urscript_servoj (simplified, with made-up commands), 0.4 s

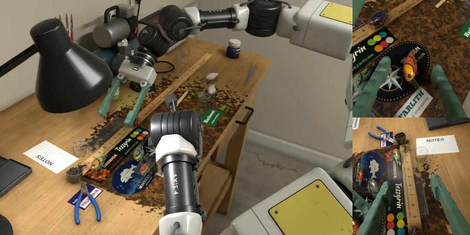R joints 125 6 -99 53 -39 35 -113, 740 108 73, 2 77 -63, 100 -3 0, 72. L joints 84 39 -48 120 -65 -26 -92, 589 76 21, 42 -63 -65, -83 -56 0, 77. Torso joints 359. Camera 244 898 671, 31 -78 -54, -90 -42 9
right: servoj([2.1852, 0.1039, -1.7228, 0.9265, -0.6768, 0.6154, -1.9794])
right: rq_move(108)
left: servoj([1.4611, 0.6759, -0.8307, 2.1012, -1.1411, -0.4510, -1.6121])
left: rq_move(96)
set_torso([0.359])

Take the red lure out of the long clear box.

right: servoj([2.2327, 0.1146, -1.7116, 0.9396, -0.7064, 0.6393, -1.9586])
left: servoj([1.4611, 0.6747, -0.8308, 2.0968, -1.1399, -0.4511, -1.6155])
